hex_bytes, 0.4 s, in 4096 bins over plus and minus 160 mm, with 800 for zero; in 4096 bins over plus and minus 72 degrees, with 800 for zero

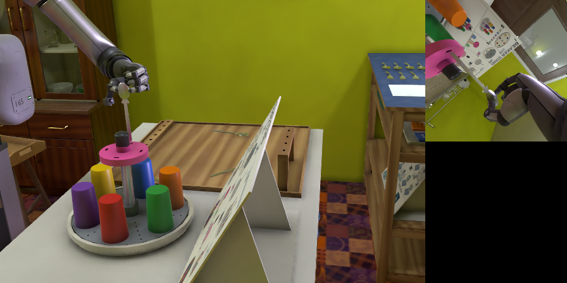R -192 246 931, -20 5 -98, 98 0 -20, 9, tips 14 23 91, 15 53 92, 5 37 57, -8 35 51. Base. Camera 1336, -2 37 93, 100 4 0

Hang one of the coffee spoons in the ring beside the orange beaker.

8107FE8078027FB7FFEAD800800800800800800800800800800800800800800800
